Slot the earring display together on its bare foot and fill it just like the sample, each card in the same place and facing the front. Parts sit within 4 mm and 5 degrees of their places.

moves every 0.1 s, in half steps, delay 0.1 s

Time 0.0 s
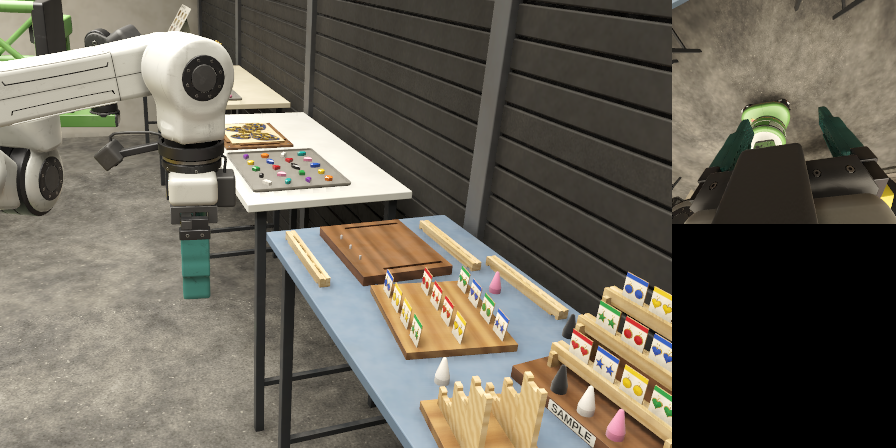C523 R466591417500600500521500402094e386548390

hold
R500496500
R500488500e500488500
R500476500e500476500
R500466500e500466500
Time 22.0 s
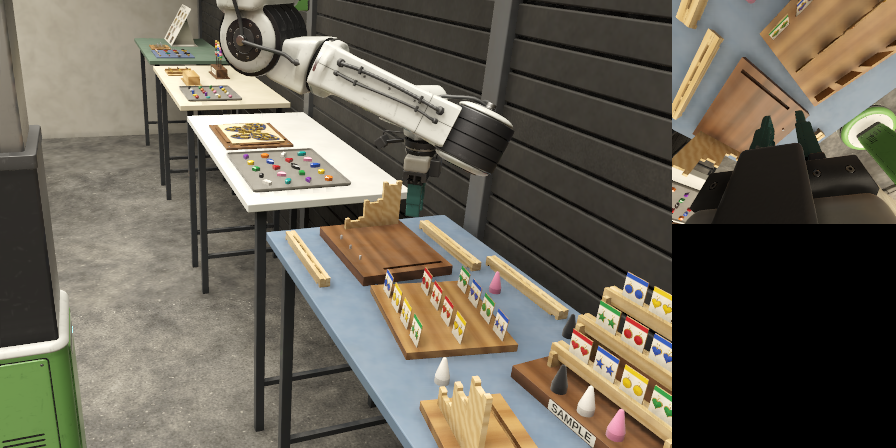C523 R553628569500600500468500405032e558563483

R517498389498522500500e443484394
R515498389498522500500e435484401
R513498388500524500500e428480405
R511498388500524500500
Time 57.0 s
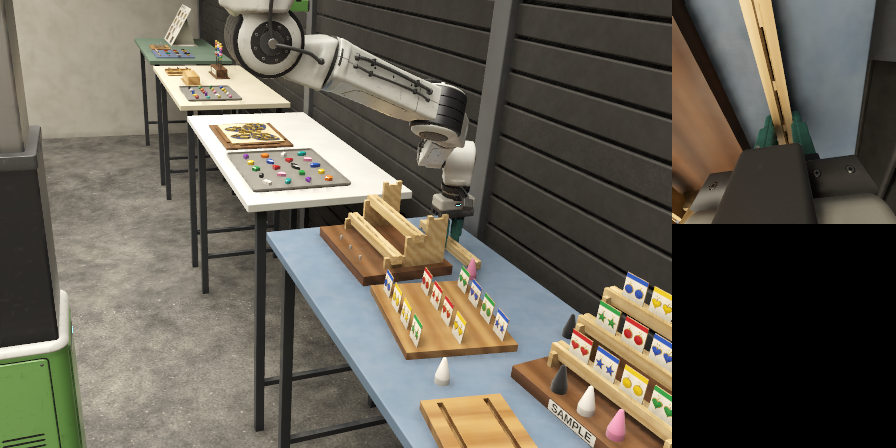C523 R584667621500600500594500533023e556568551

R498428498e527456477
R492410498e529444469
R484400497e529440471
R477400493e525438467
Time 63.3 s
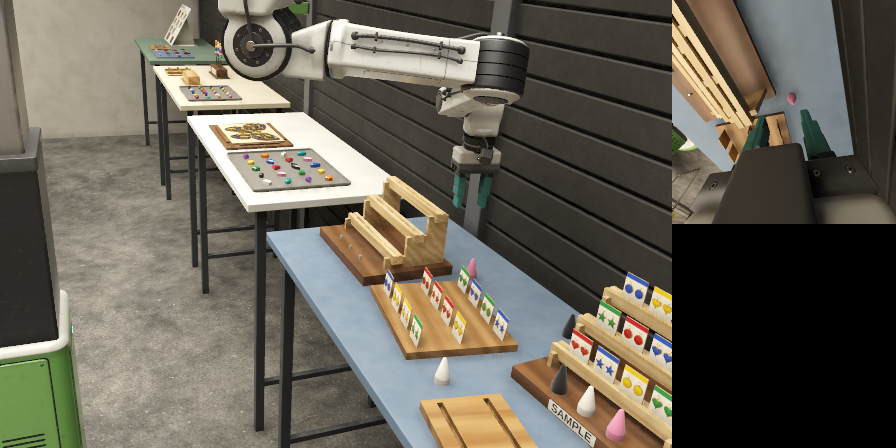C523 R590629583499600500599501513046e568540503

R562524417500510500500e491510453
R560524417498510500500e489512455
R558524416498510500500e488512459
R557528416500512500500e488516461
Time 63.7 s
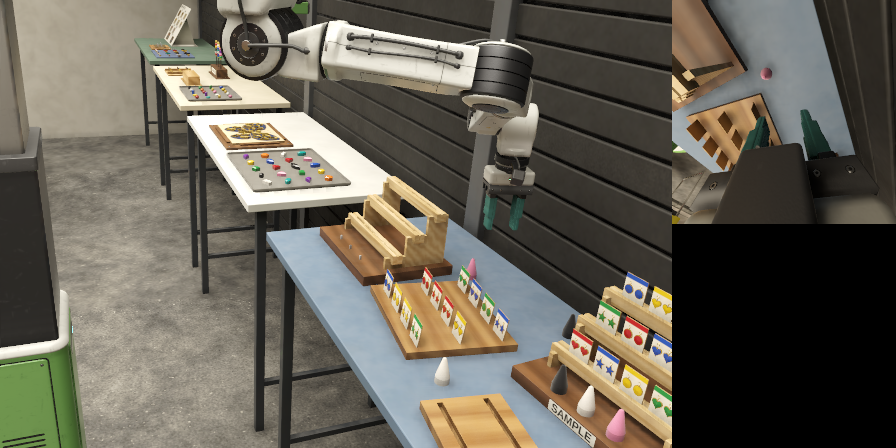C523 R603634565500600500600500506046e566543494

R555528413500512500500e489516465
R553528413500510500500e488516469
R551530415500512500500e487520473
R549532414500512498500e490524478
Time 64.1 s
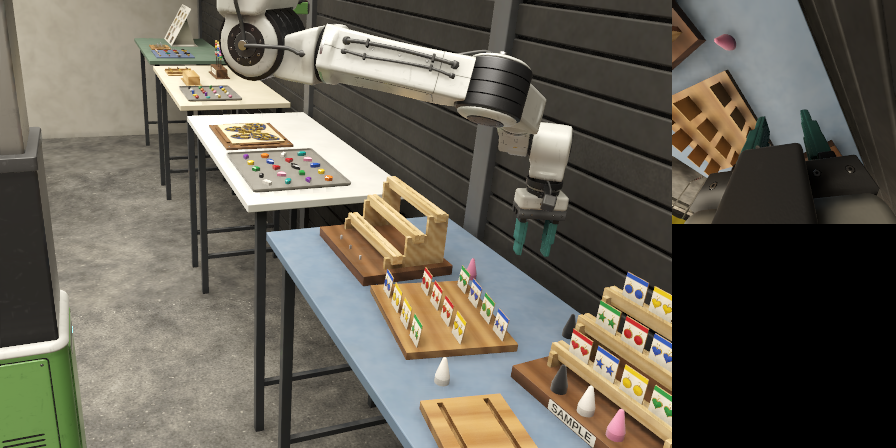C523 R614640548499600500600501499046e564546488

R547534414500514498500e492524482
R542536417498514500500
R536534428498514500500
R526532444500512500500
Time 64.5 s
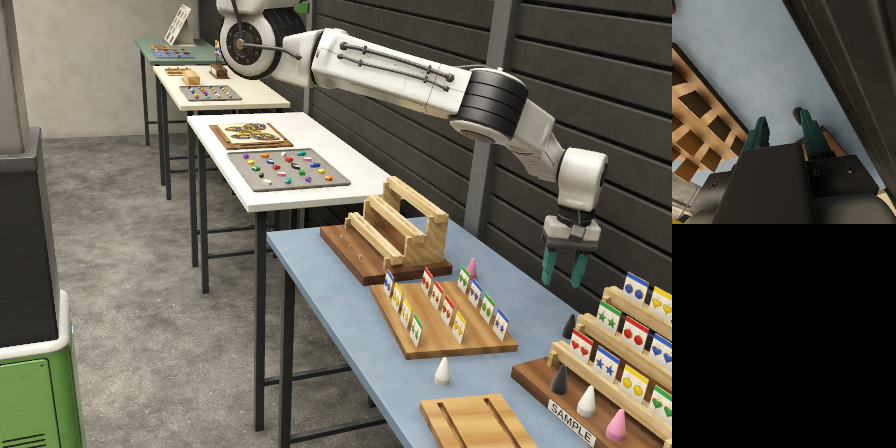C523 R625649528499600500599501487046e561553484

R518524463
R508520483
R503510496500502498500
R500504500
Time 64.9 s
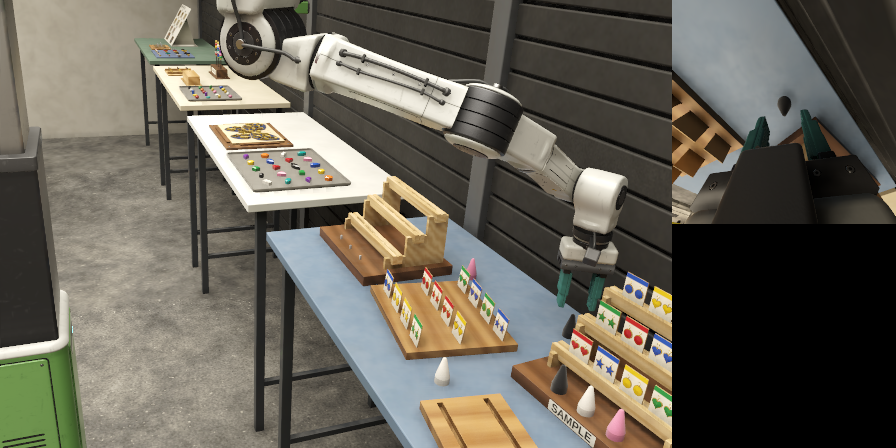C523 R628653521499600500599501483046e560556485

hold
hold
hold
R500510500
R500522500498500500500
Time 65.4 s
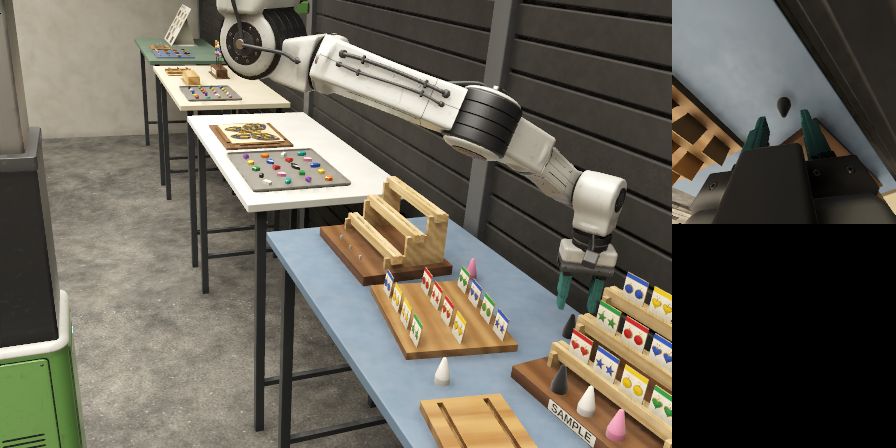C523 R628654521500600500598500482046e560557484

R498540500e502522521
R500550500e501528527
R500550502
R500540500
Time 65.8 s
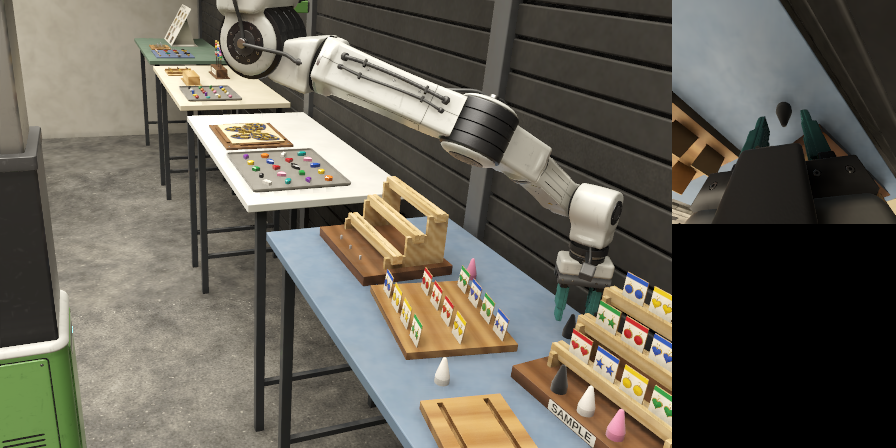C523 R628662521500600500598500482046e560561488

R500528500
R500518500
hold
hold
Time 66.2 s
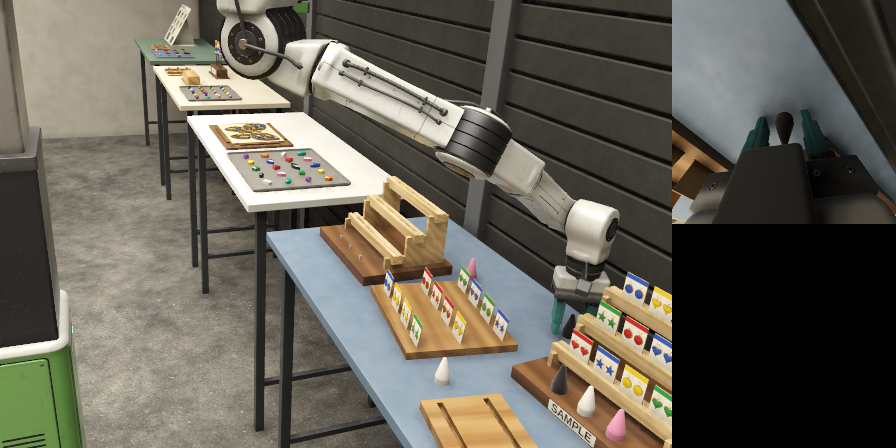C523 R628669521500600500598500482046e560567492

R500498500500500500460
R500500500500500500460
R498500500500500500460
hold
R500498500
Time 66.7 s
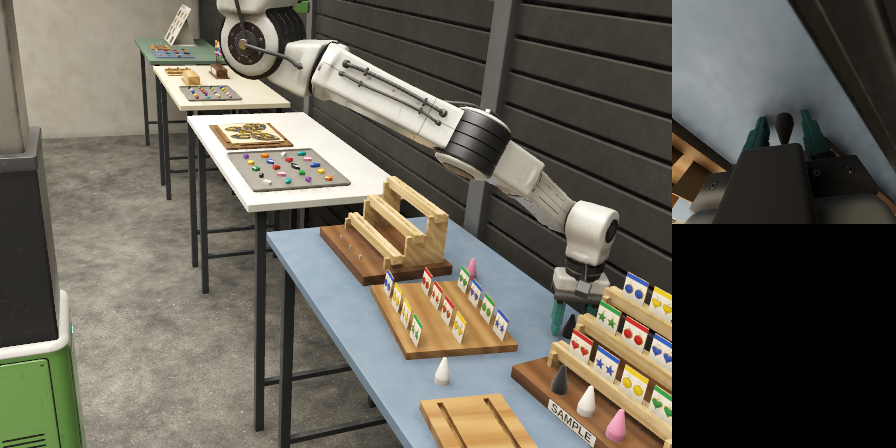C523 R628669521500600500598500482041e560567492

R500498500500500500463
hold
hold
R500498500
R500486500
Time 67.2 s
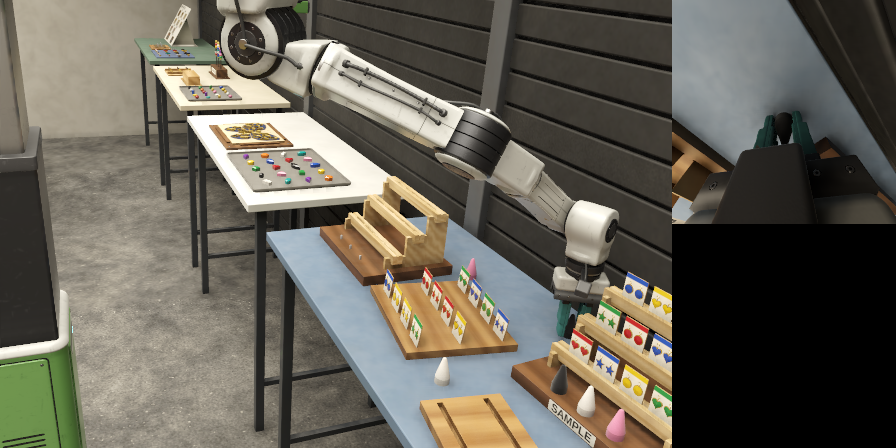C523 R628669521500600500598500483025e560567492

R496472501
R480452506
R460438516e497444444
R436438523e491438437
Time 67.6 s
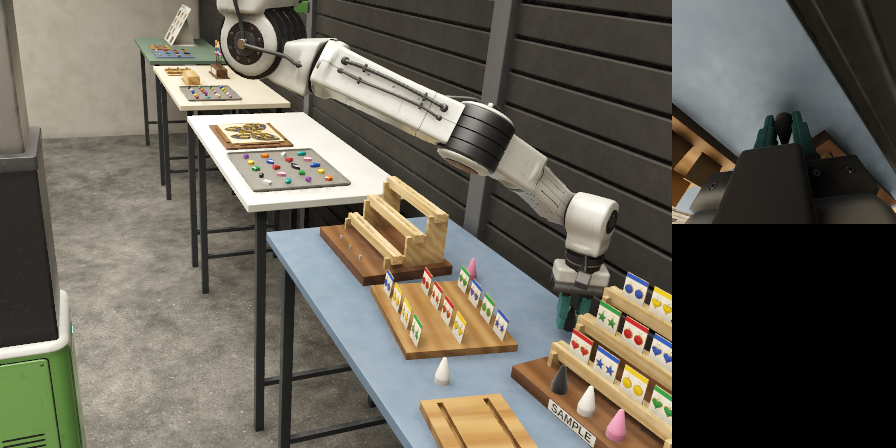C523 R626663522500600499598500482024e559563487

R416448531e488448442
R406458538
R402466541
R401472545
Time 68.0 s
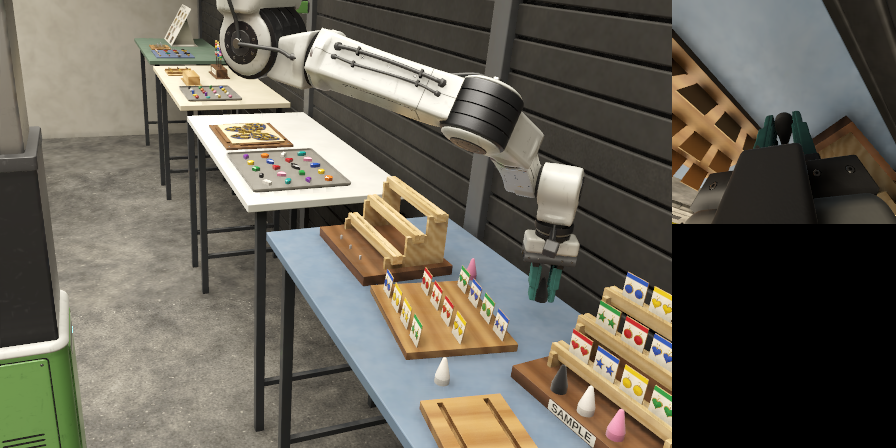C523 R610652528500600499598499483024e557551475

R400478546e493486484
R402484549e497492493
R403486551
R405488556
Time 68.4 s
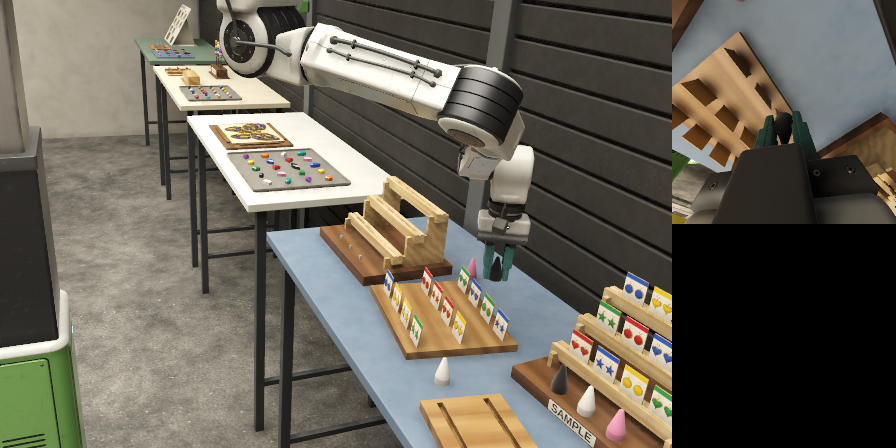C523 R589647538500600499598500482024e555548470

R405490556
R406494560e511518525
R410496561e515522536
R411498565e517530546
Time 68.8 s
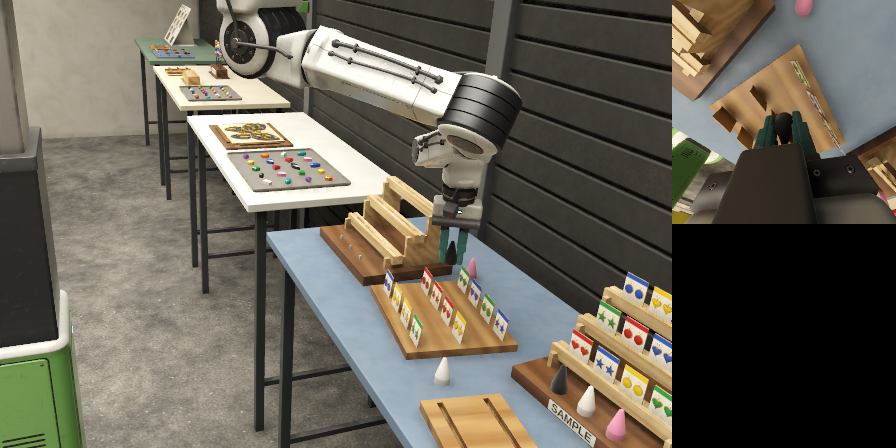C523 R566645552500600499598500482024e557552475

R414500568e517536555
R417502573e517540565
R419504575e517540575
R422506578
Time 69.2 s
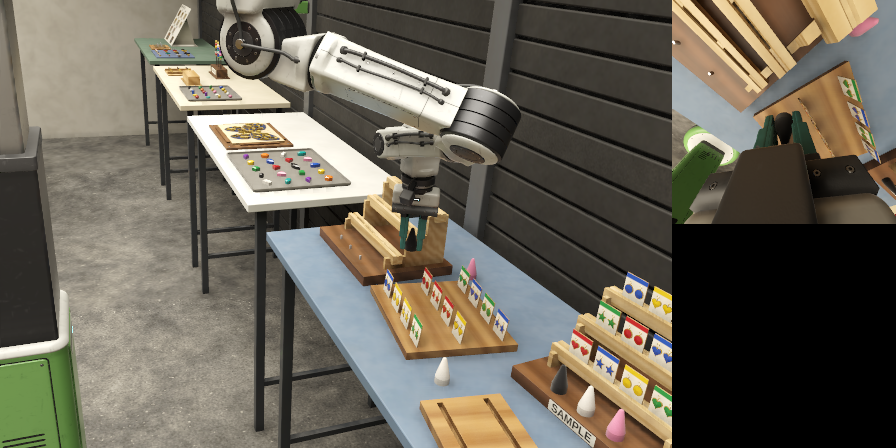C523 R549645565500600499598500482024e560559485

R426508580
R431510584
R435512586
R440516592e492538607
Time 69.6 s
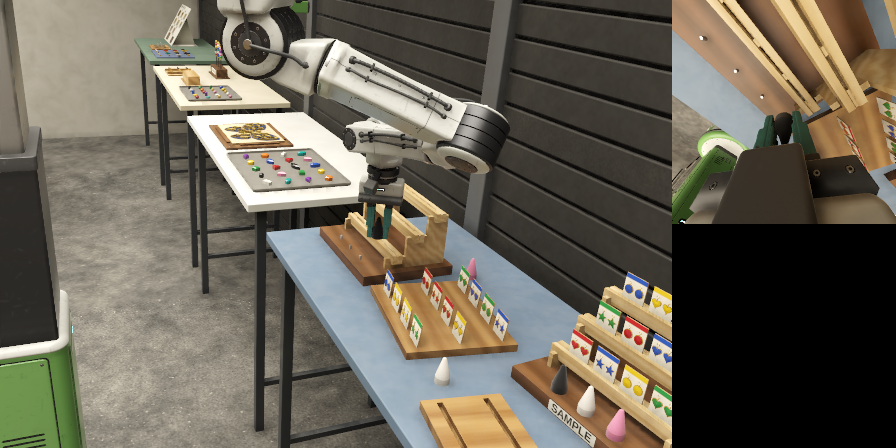C523 R533646582500600499598500483024e562568504

R446520593e488530608
R454524593e481528602
R459528589e474528593
R468530573
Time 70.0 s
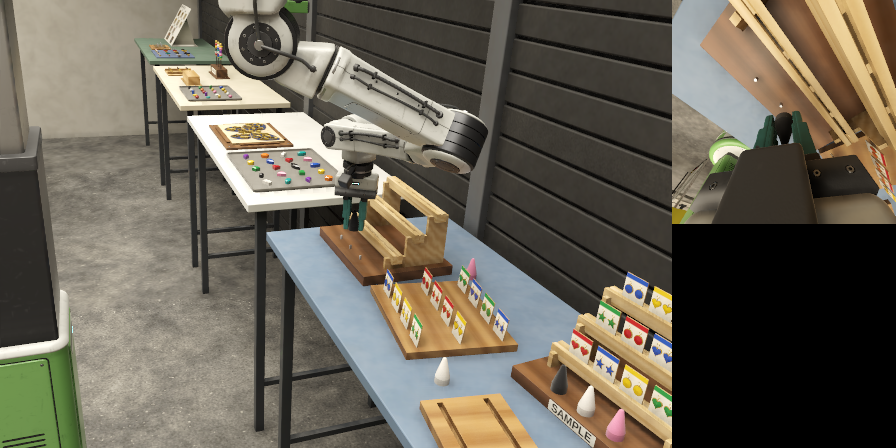C523 R522651602500600499598500482024e559576527

R480530555502500500500
R491526531
R498520512
hold
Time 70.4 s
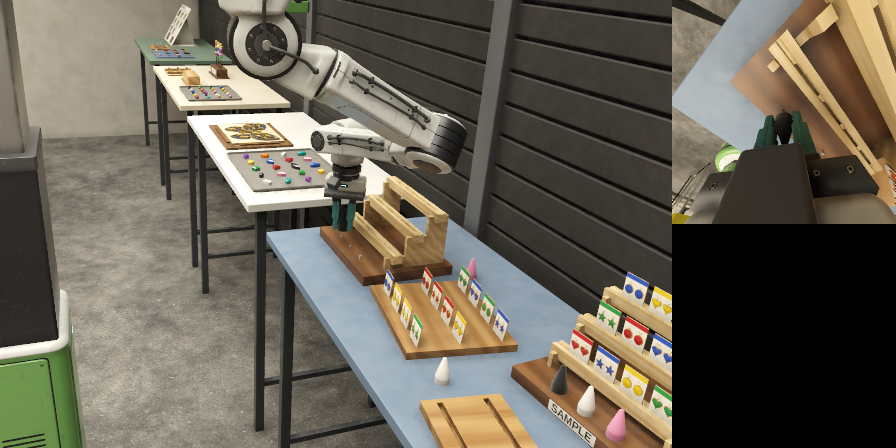C523 R517657615500600499598500482024e554580540

R500502500
hold
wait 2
R500500498
R498502498
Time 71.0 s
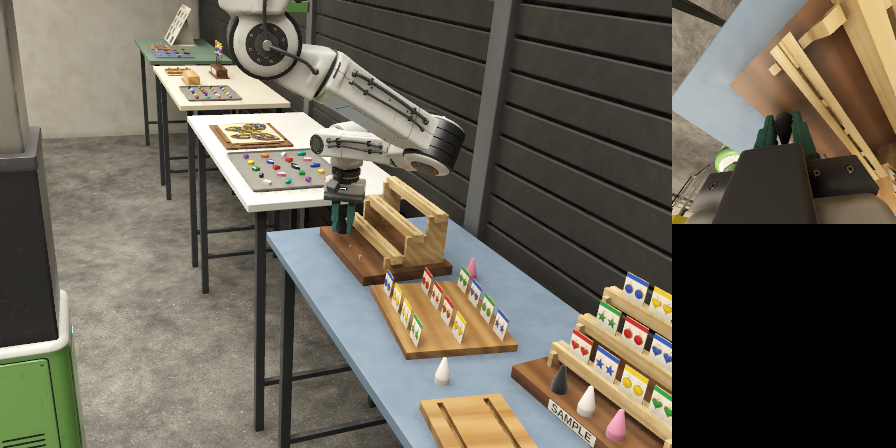C523 R517659615500600500598500483024e553581540

R498506498
R500508500
R500510500
R500510500
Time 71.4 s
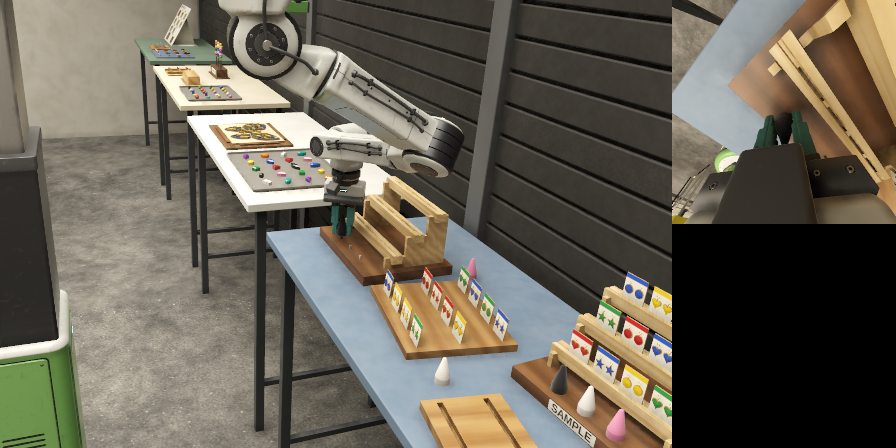C523 R517660615500600500598500482024e553582539

R500510498
R500510498
R500508500
R500504500
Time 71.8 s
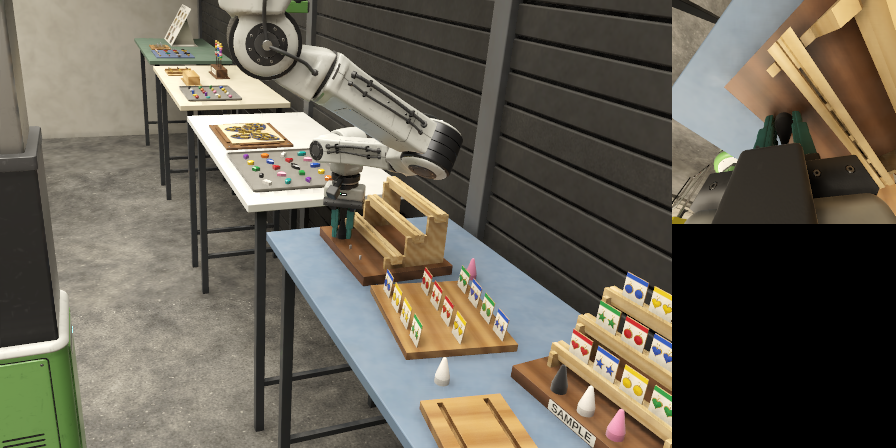C523 R516662615499600500598500483024e552583539

hold
hold
R500500500500500500511
hold
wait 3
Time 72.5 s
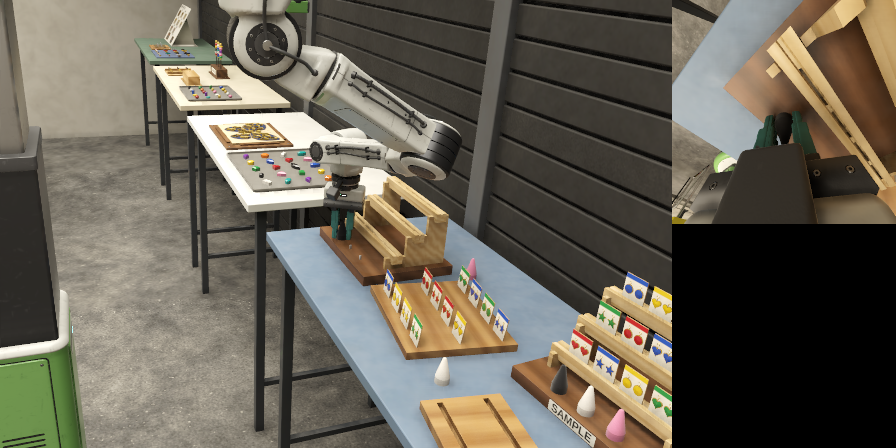C523 R517663615499600500598500483025e552583539

hold
R500498500
R498488500
R498472498
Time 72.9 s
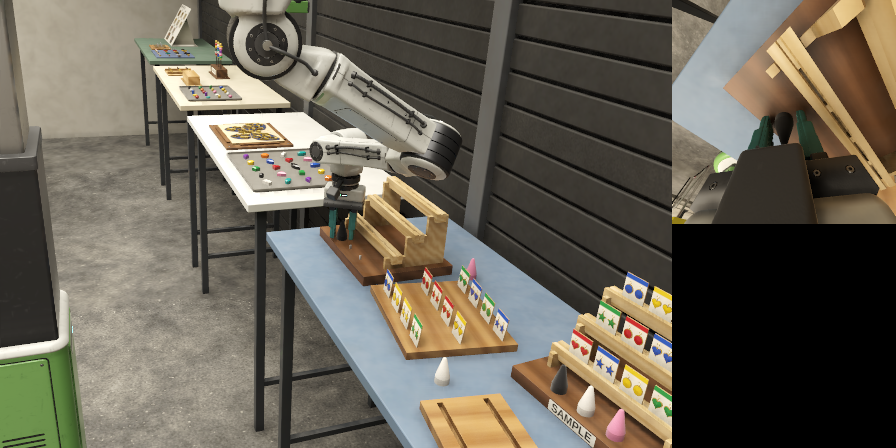C523 R517663615500600500598500483035e552583539

R501452496e517474497
R504438489500500500510e522466492
R511436466e527466469
R517444438
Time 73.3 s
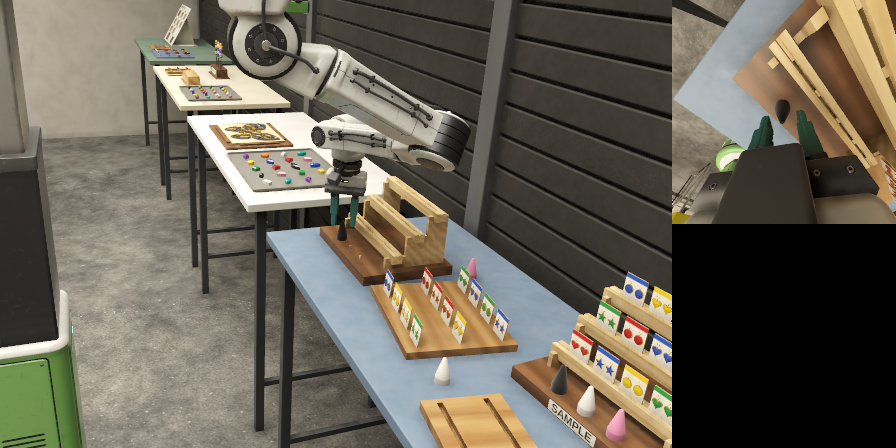C523 R517652613500600500598500483035e555579538

R524456417
R528468406
R531478402e515472397
R531486400e510468396
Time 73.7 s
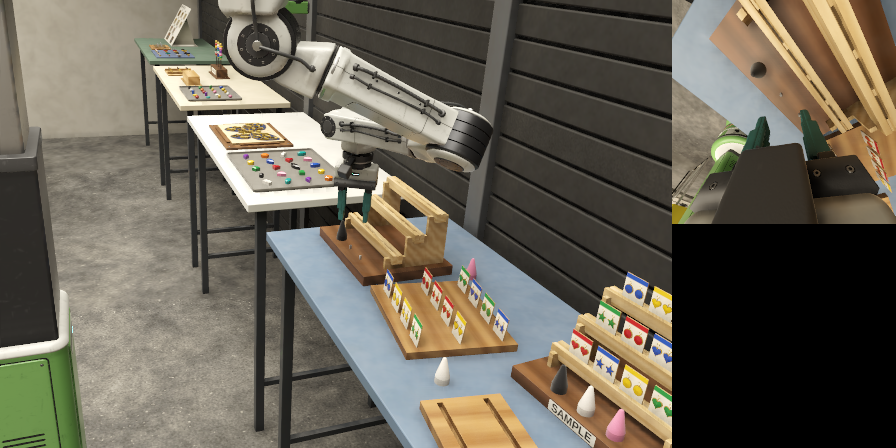C523 R523643592500600500598500482045e561571516

R530490398e502468392
R530494396
R530496398
R532498398
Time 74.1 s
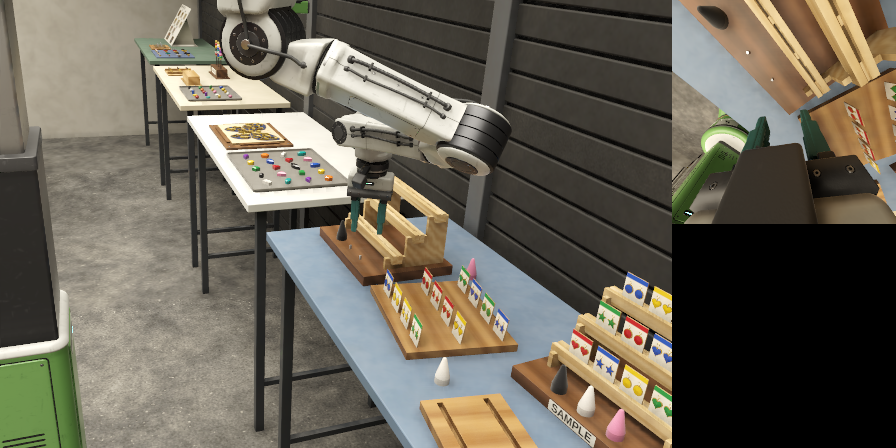C523 R530641570500600500598500482045e560565491

R532500398
R530502398e465452396
R530504398
R532504398
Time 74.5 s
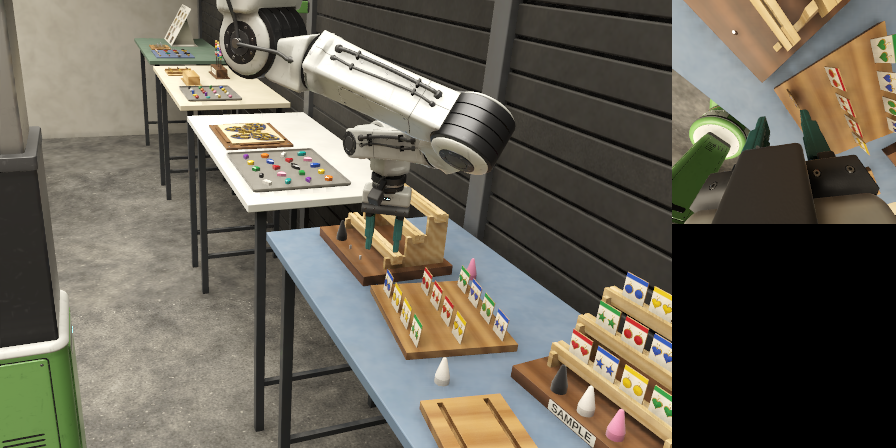C523 R537642548500600500598501483045e552555468

R532506398
R532506398
R532508398
R532510398e431462430
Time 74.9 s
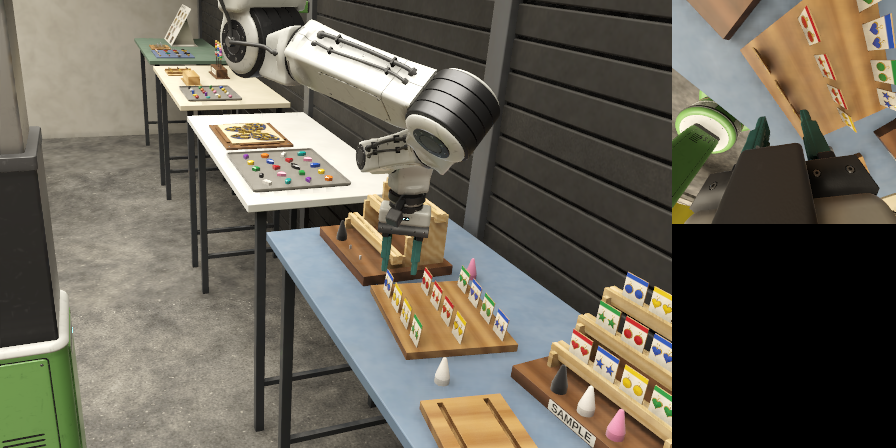C523 R543643528499600500598501483045e542548453

R532512398e420486434
R530514398e409504436
R529514400e410510444
R531514400e421504457
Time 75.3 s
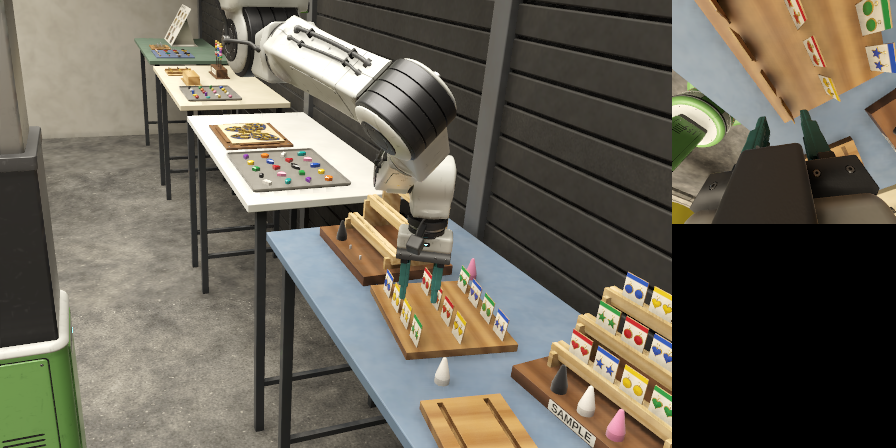C523 R549646506499600500598501482045e525543439

R531518402e431506467
R528520408e440510475
R522522425e457508483
R518520444e471518492
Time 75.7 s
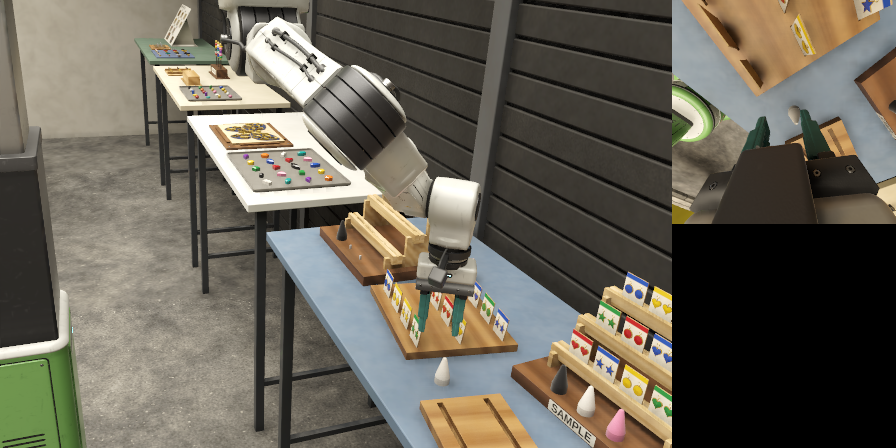C523 R555650486499600500598501482045e510545431

R511518468e475528495
R503516484e482528498
hold
hold
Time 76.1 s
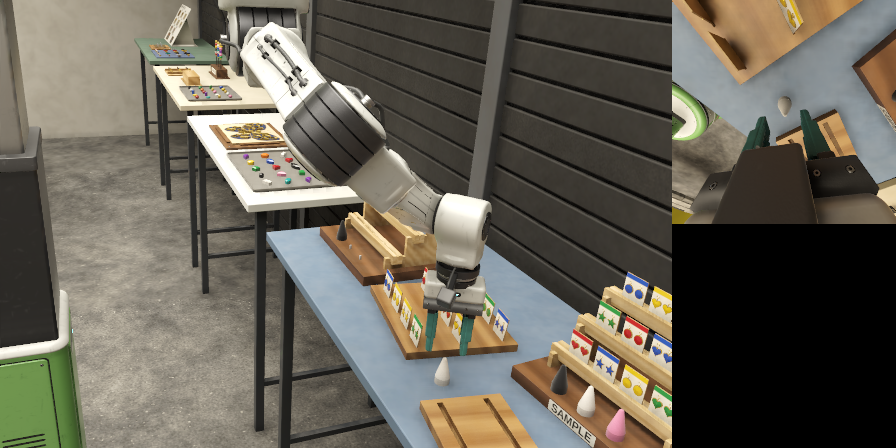C523 R557654479499600500598501483045e504550430

R500500500
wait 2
R500510502
R502524502
R502540502
